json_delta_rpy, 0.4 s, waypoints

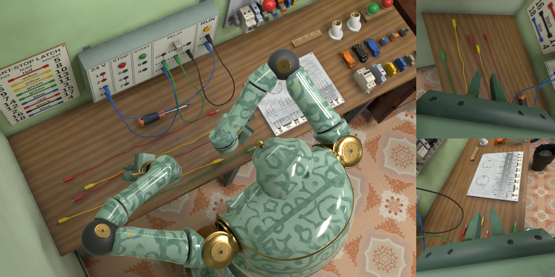R 380 -137 942, 22 -71 -67, -96 -27 -4, 21. L 450 293 948, 49 37 -79, 77 -60 20, 21. Base. Camera 17 493 2606, 21 -27 -94, -60 -79 10

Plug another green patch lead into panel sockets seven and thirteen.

{"right": {"position": {"x": -68.0, "y": 20.6, "z": -69.7}, "rotation": {"roll": -4.0, "pitch": 1.3, "yaw": -22.1}}, "left": {"position": {"x": -64.0, "y": 112.5, "z": -71.8}, "rotation": {"roll": 9.8, "pitch": 5.1, "yaw": 26.8}}}
